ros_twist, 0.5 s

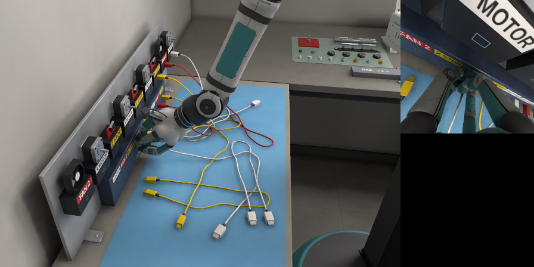R 776 -134 58, 73 -27 -62, -53 -81 -26, 5, tips 0 -8 143, -13 3 128, 12 -10 136, 5 6 140, -14 -6 146. Camera 723 708 688, -10 -80 -59, -99 14 -1

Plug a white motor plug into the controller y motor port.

twist: {linear: {x: -0.010, y: 0.015, z: 0.008}, angular: {x: -0.01, y: 0.01, z: 0.02}}
gripper: {position: 0.035}
thumb: {thumb_x: 0.000, thumb_y: 0.000, thumb_z: 0.000}
index: {index_x: 0.014, index_y: -0.005, index_z: 0.005}
middle: {middle_x: -0.001, middle_y: 0.033, middle_z: 0.010}
ring: {ring_x: -0.029, ring_y: 0.014, ring_z: 0.006}
little: {little_x: 0.002, little_y: 0.002, little_z: 0.000}
